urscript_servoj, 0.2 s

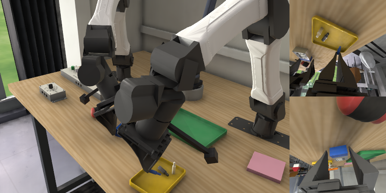R joints 36 23 101 42 59 -65, 352 -24 20, -14 53 -84, -97 -25 0, 64. L joints 13 25 90 53 68 -59, 449 177 50, 9 -41 -91, 96 27 -2, 7. Camera 783 451 445, -67 -58 -46, -66 75 2
servoj([0.6251, 0.4075, 1.7657, 0.7325, 1.0331, -1.1362]) # right
rq_move(38) # right
servoj([0.2340, 0.4407, 1.5648, 0.9324, 1.1839, -1.0224]) # left
rq_move(232) # left

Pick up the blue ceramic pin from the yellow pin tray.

servoj([0.6250, 0.3743, 1.7696, 0.7384, 1.0470, -1.1059]) # right
servoj([0.2340, 0.4332, 1.5194, 0.9745, 1.1839, -0.9442]) # left
rq_move(248) # left
